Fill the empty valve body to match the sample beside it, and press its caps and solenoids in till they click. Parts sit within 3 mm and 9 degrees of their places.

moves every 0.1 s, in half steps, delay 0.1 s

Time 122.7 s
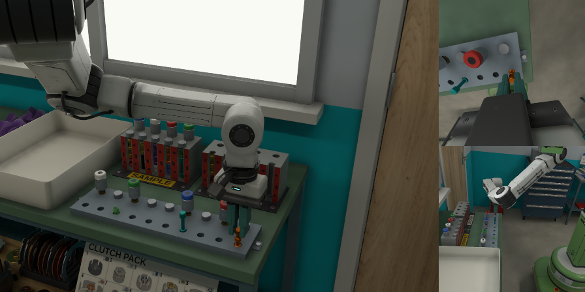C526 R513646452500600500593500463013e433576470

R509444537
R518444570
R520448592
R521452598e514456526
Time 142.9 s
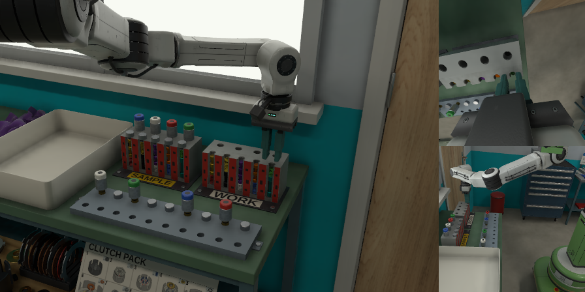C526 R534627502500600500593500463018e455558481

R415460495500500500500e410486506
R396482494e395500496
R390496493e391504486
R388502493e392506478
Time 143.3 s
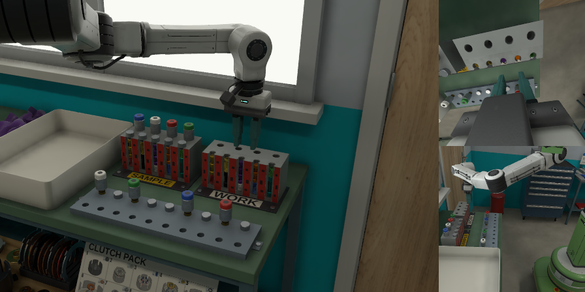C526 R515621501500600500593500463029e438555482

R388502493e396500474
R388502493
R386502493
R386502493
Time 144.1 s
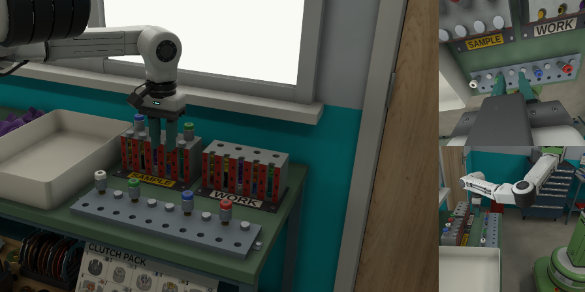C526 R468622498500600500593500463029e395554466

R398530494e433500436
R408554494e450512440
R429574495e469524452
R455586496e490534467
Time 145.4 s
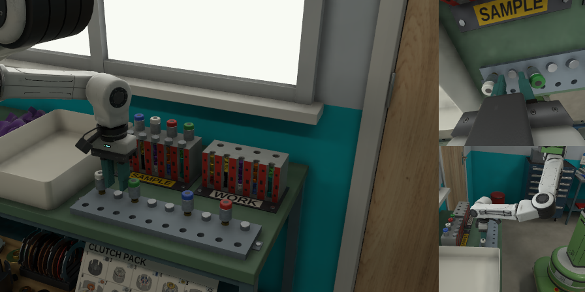C526 R443647497500600500593500463029e381564448

R502518498
R502526498
R500528500
R500518500
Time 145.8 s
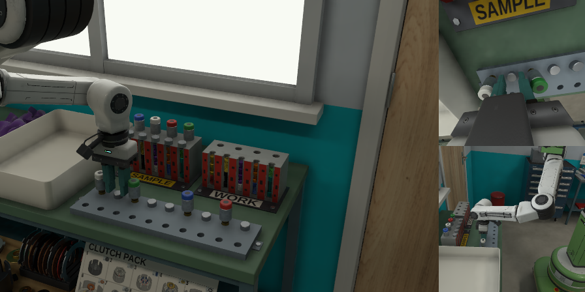C526 R443651497500600500593500463029e382565447

R500506500
hold
R500500500500500500481
hold
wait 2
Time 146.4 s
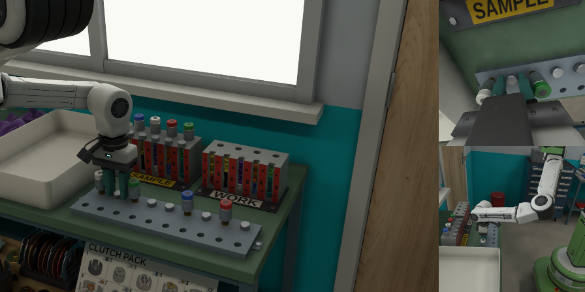C526 R443653497500600500593500463029e383567447

hold
hold
R500494500
R500476500
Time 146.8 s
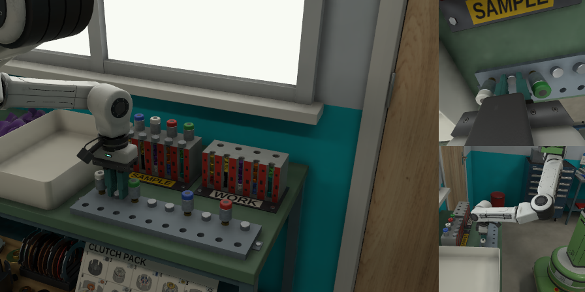C526 R443653497500600500593500463020e383567447

R500454500e487474506
R504428501e483462510
R511408505e486454516
R525402509e496454527
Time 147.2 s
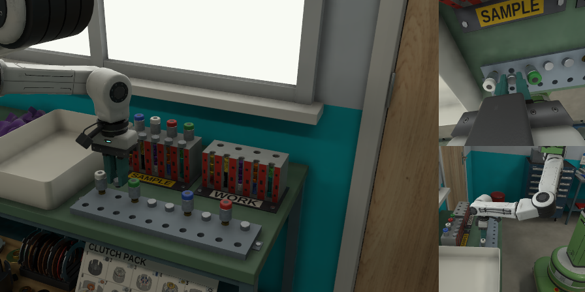C526 R444642497500600500593500463020e381562448

R542406514e511460539
R565420521e531470552
R580436528e549478562
R593460530e565490566
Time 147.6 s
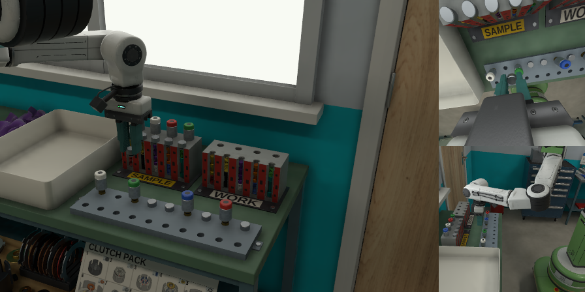C526 R454623501500600500593500463020e383554456

R599478533e575494565
R602492535e585500561
R602500537e588502555
R604504534e591502548
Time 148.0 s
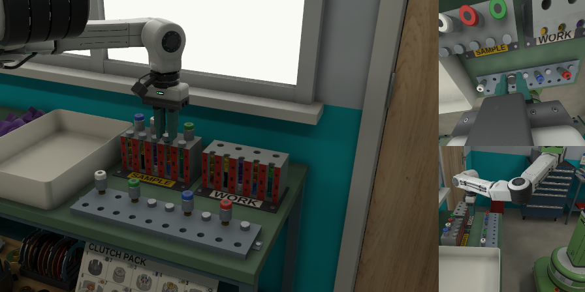C526 R475619508499600499593500463020e399552470

R602504535502500498500e592502542
R593514530e587506533
R576524526
R547530516
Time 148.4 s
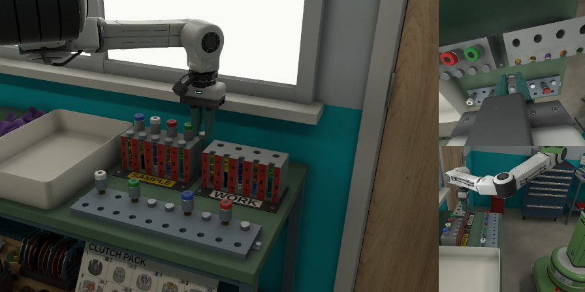C526 R497622515500600500593500463020e423553480

R519532508
R504524501
R500514500
hold
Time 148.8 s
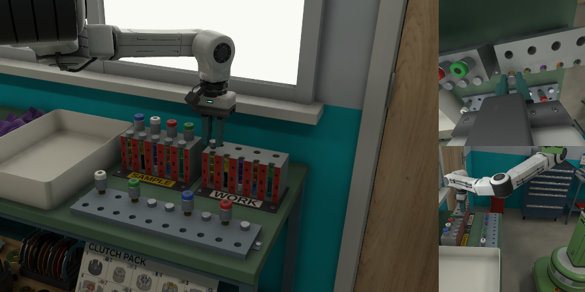C526 R499627516500600500593500463020e426556480

hold
hold
R498504498
R498508498
R498516498
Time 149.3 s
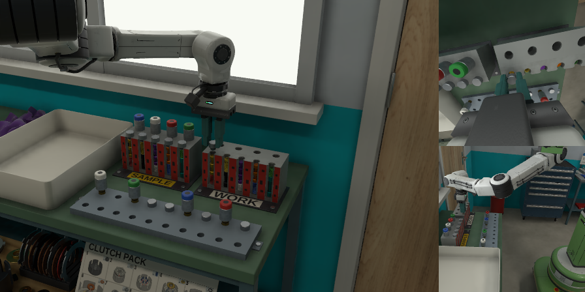C526 R499628516500600500593500463020e426556480

R500520500
R500516500
R500508500
R500514500
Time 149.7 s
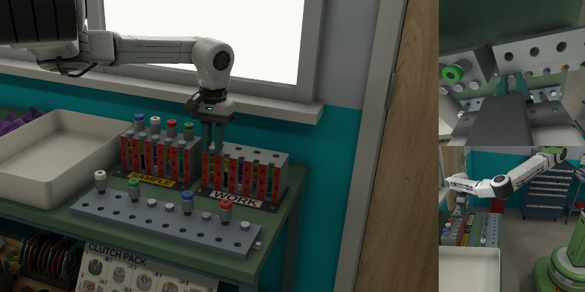C526 R499631516500600500593500463020e426558479

R500524500
R498526498
R498524498
hold
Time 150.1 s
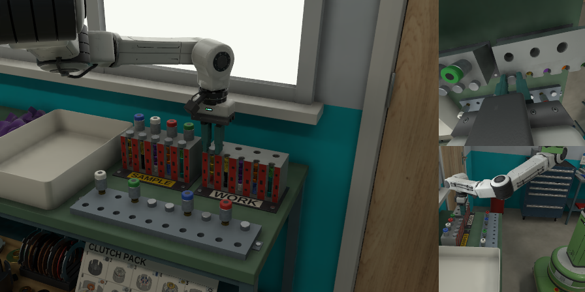C526 R499632516501600500593499463021e426558479

hold
R498512498
R498502498500500502510
R498500498500500502507e501492504
hold
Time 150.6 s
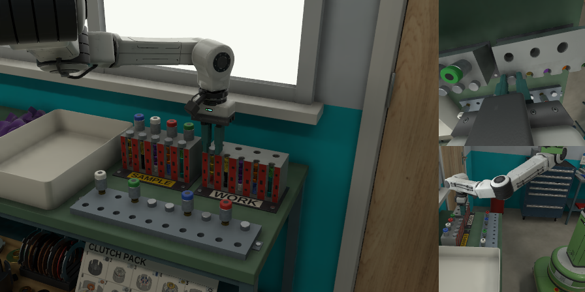C526 R499632516500600501593500463020e426559479

hold
hold
R500498500500500500500
R500494500
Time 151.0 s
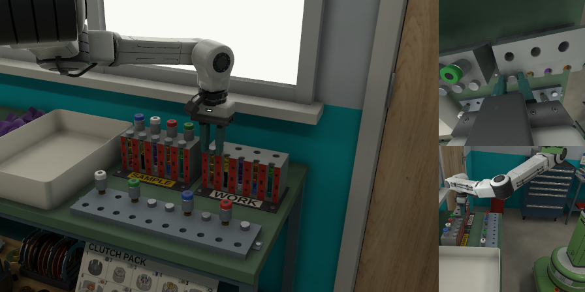C526 R499632516500600500593500463027e426558479

R500476500
R497456496
R482438484
R461438469
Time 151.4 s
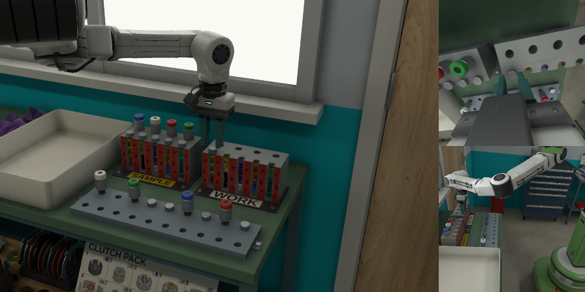C526 R498626515500600501593500463027e425556480

R441474453e429490479
R430520443e425512466
R425552439e425528454
R427560441e431534449
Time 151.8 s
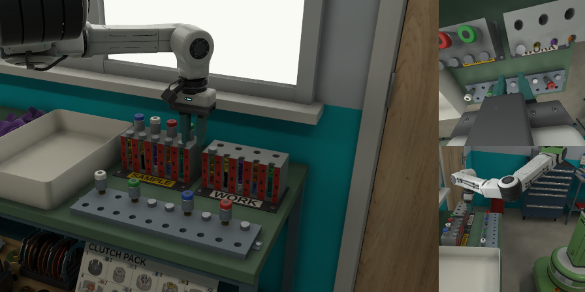C526 R486624505500600501593500463027e411554476

R430562443e434532446
R430562443e438530444
R434558446e444524445
R443556453
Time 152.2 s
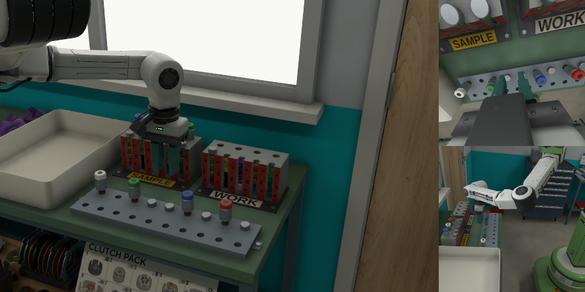C526 R471637493500600501593500463027e397561464

R464548471
R482540486
R496526497
R498514500
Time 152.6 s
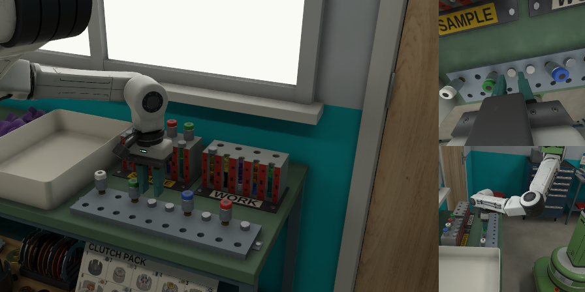C526 R464646488500600500593500463027e391565456

hold
hold
hold
R502508500
R502518500
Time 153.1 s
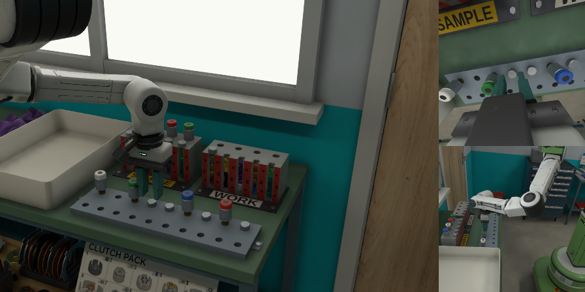C526 R464647488500600500593500463027e391566456

R500526500
R500528500
R500518500
hold
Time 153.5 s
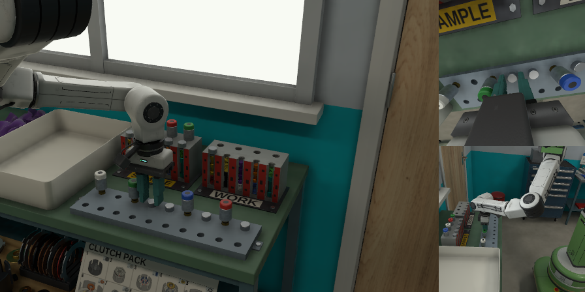C526 R464652488500600500593500463027e392569455

hold
R500500500500500500483
hold
hold
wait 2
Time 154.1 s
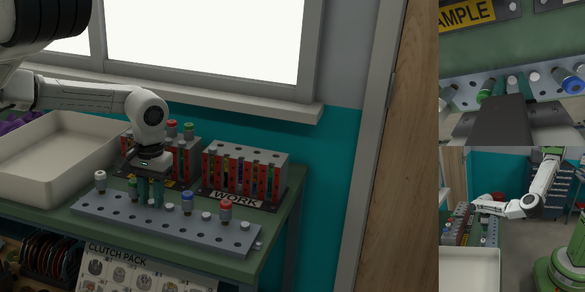C526 R464653488500600500593500463025e393569455

hold
R500494500
R502476500
R509454505
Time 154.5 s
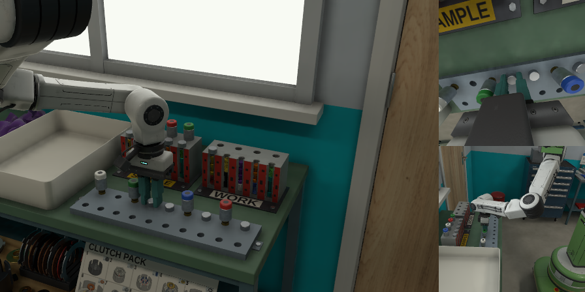C526 R464652488500600500593500463020e393569455

R533440518e517474534
R559436532e541472553
R576438542
R583440547
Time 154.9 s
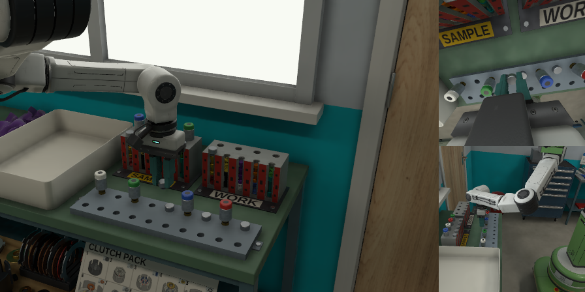C526 R473640493500600500593500463020e396564461

R587442547
R587442547
R587442549e582466552
R587446549e583464547
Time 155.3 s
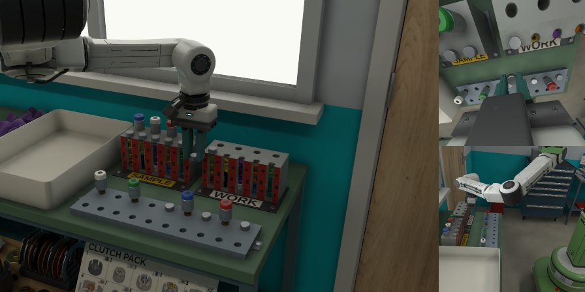C526 R491628503500600500593500463020e412560473

R581468544e583478535
R572492539e576490522
R546516524
R518532512
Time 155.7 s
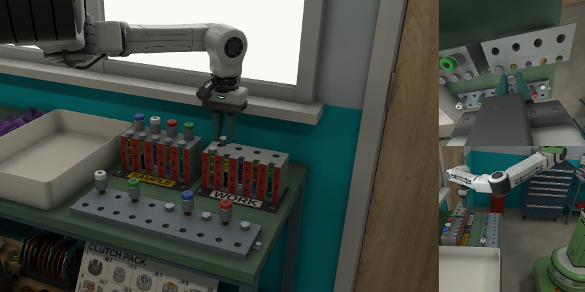C526 R507623512500600500593500463020e429555481

R500530502
R500516500
R500506500
hold
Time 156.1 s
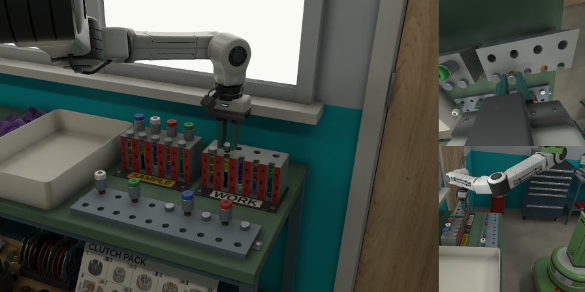C526 R508628513500600500593500463020e432557481

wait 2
R500502498
R500506498
R500514498
R500518498
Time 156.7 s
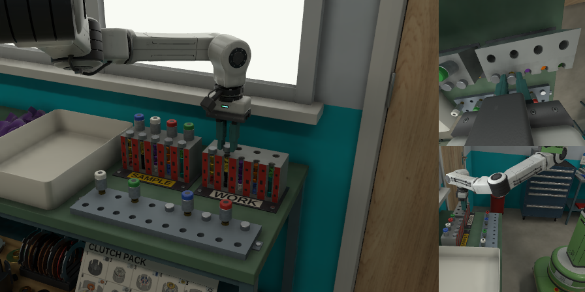C526 R508629512500600500593500463020e433557480

R500514498
R500510500
R500514500
R500522500
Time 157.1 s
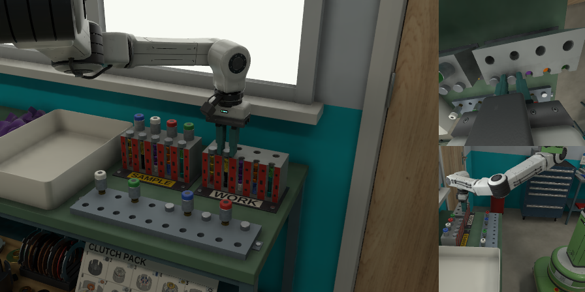C526 R508631512500600500593500463020e433559480

R500524498
R498524498
hold
hold
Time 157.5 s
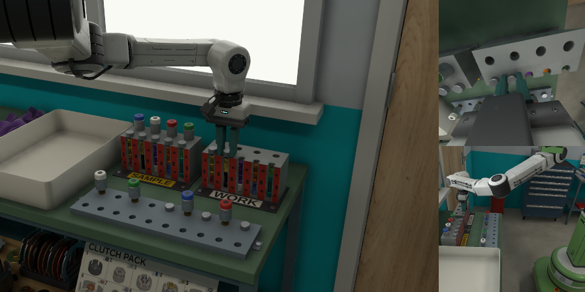C526 R508632513501600501593500463021e433559480

R500510498
R500500498498500502510
R500498498498500500507
R500498498500500500500
hold
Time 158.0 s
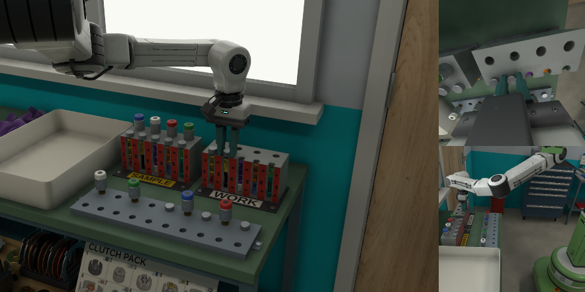C526 R508632513500600500593500463020e433560480

R498494500
R498476500e495482507
R493454495e485474510
R475442477e460474503
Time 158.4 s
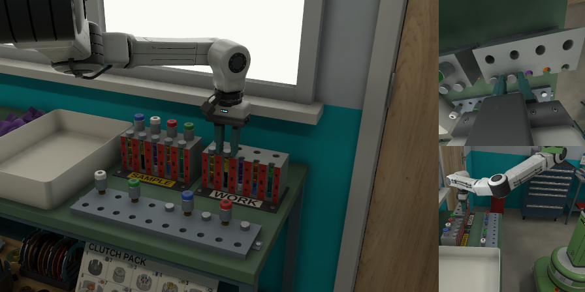C526 R508630512500600500593500463027e433558480

R452444460e436482492
R434470442e418496479
R422504432e411512466
R418524428e409522456
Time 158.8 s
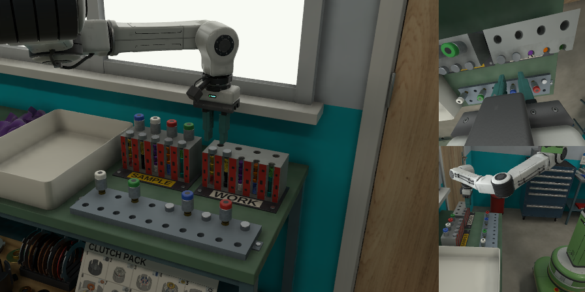C526 R499620505500600501593500463027e421554479

R418532428e415522451
R424548433
R434564442
R454578458
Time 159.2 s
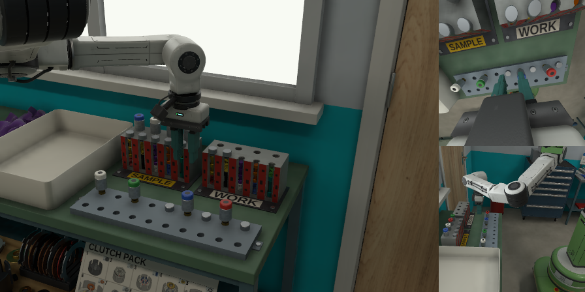C526 R482627490500600501593500463027e403559469

R470584472
R486570486
R493550495e505516491
R498528500
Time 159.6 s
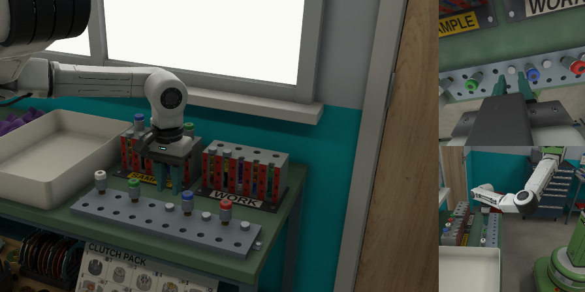C526 R475643484500600500593500463027e397567460

R500516502
hold
R500500500
hold
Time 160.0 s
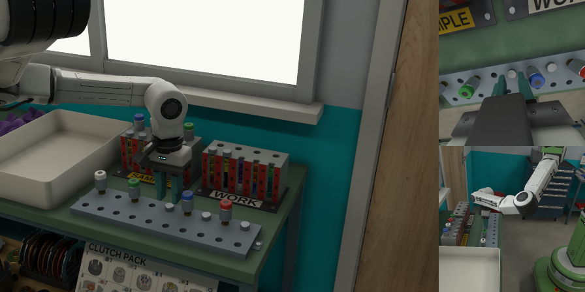C526 R475647484500600500593500463027e398568460

hold
hold
R500508500
R500518500
R500528500
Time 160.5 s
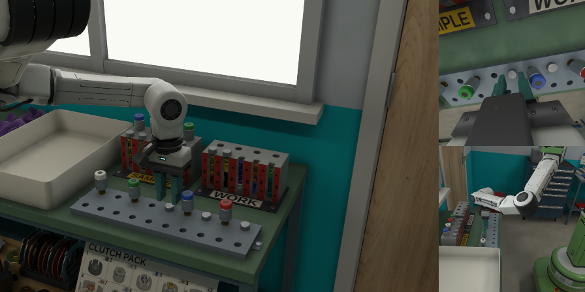C526 R475648484500600500593500463027e398568460

R500530500
R500520500
hold
hold
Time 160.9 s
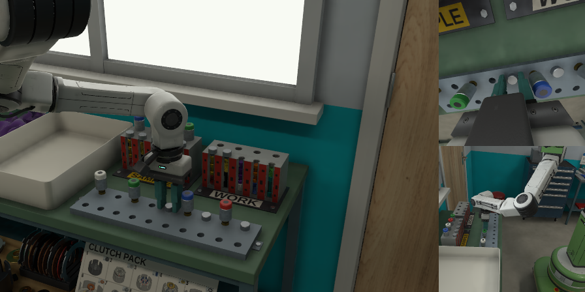C526 R475653484500600500593500463027e399571459

R500500498500500500483
hold
hold
hold
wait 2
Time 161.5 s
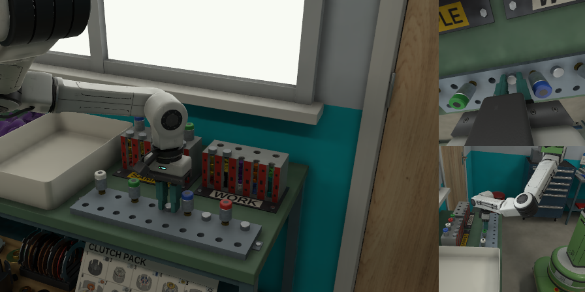C526 R475653484500600500593500463021e399571459

R500494500
R500476500
R500452500
R502424502
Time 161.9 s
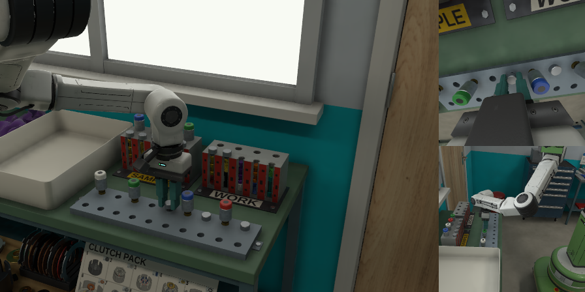C526 R475650484500600500593500463020e399570459

R506404503e489456524
R517396510e503452534
R533400520e522456541
R557418533e549464552
